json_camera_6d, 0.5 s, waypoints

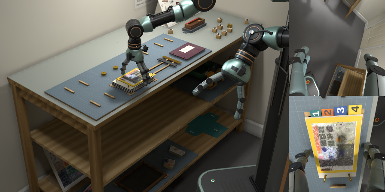R -44 -88 1961, 0 85 53, 77 34 -54, 126, tips 0 -74 145, 12 72 147, -12 73 146. L 228 22 1336, -50 86 7, -86 -51 4, 126, tips 0 75 145, 12 -74 147, -12 -74 147. Base. Camera 1008, 1 -85 -53
{"right": {"position": [-0.044, -0.088, 1.961], "rotation": [0.642, -0.402, 0.652, 0.766, 0.341, -0.544], "gripper": 0.126, "thumb": [0.000, -0.074, 0.145], "index": [0.012, 0.072, 0.147], "middle": [-0.012, 0.073, 0.146]}, "left": {"position": [0.228, 0.022, 1.336], "rotation": [-0.069, 0.044, -0.997, -0.861, -0.507, 0.038], "gripper": 0.126, "thumb": [0.000, 0.075, 0.145], "index": [0.012, -0.074, 0.147], "middle": [-0.012, -0.074, 0.147]}, "base": [0.000, 0.000, 0.000]}

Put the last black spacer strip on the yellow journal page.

{"right": {"position": [-0.037, -0.121, 1.950], "rotation": [0.737, -0.273, 0.619, 0.669, 0.426, -0.609], "gripper": 0.126, "thumb": [0.000, -0.073, 0.145], "index": [0.012, 0.072, 0.147], "middle": [-0.012, 0.073, 0.146]}, "left": {"position": [0.228, 0.022, 1.336], "rotation": [-0.069, 0.043, -0.997, -0.861, -0.507, 0.038], "gripper": 0.126, "thumb": [0.000, 0.075, 0.145], "index": [0.012, -0.074, 0.147], "middle": [-0.012, -0.074, 0.147]}, "base": [0.000, 0.000, 0.000]}
